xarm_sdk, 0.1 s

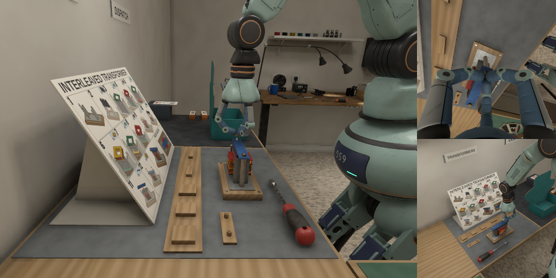R 406 21 110, 0 0 -100, -97 23 0, 5, tips 0 -13 133, 8 4 132, -8 5 132. Base. Camera 575 658 311, -13 -94 -31, -99 13 3
arm.set_servo_cartesian([405.7, 20.7, 110.3, 179.8, -0.2, -103.2])
arm.set_gripper_position(28)
arm.move_thumb(0.0, -13.0, 132.6)
arm.move_index(8.0, 3.7, 132.4)
arm.move_middle(-7.8, 4.6, 131.9)
base.move(0.0, 0.0, 0.0)

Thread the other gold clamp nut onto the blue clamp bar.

arm.set_servo_cartesian([405.4, 20.6, 106.8, 179.8, -0.2, -103.2])
arm.set_gripper_position(0)
arm.move_thumb(0.0, -11.2, 131.5)
arm.move_index(6.0, 2.2, 130.7)
arm.move_middle(-5.8, 3.4, 130.2)
base.move(-0.1, 0.0, 0.0)
